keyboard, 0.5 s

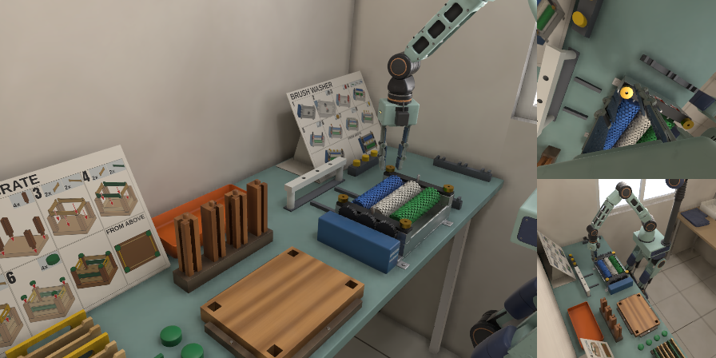R 357 538 1178, 1 100 1, 100 -1 4, 36. Base. Camera 654, 0 45 89, 100 0 0

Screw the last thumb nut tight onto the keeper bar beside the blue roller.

> q1 x22
